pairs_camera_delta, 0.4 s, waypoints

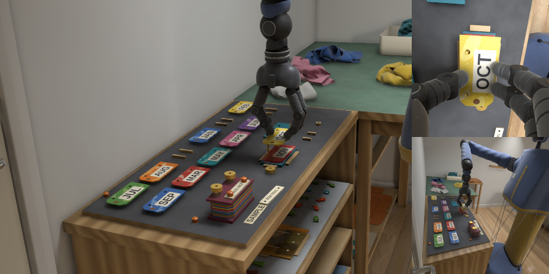R 188 -21 1496, 8 93 35, 89 9 -45, 30, tips 0 -27 176, 15 25 178, -15 25 178. Base. Camera 617, -6 -93 -36

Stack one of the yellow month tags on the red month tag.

position x=+1 y=+10 z=+4 rotation rx=+0.0 ry=+0.0 rz=+0.1 grip=-19 thumb thumb_x=+0 thumb_y=+10 thumb_z=-3 index index_x=+0 index_y=-10 index_z=-3 middle middle_x=+0 middle_y=-10 middle_z=-3 | base forward=+0 left=+0 turn_left=+0.0
